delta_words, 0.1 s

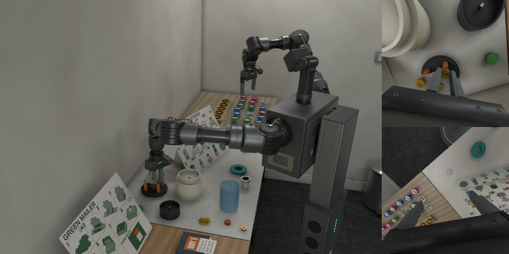R 329 711 2063, 0 100 0, -63 0 -77, 110. L -162 1001 1565, 0 100 0, -77 0 -63, 20. Base. Camera 1092, 0 42 91, 100 0 0

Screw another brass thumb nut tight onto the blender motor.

R right 0 L right 0 cw 25 close 20 B500500500
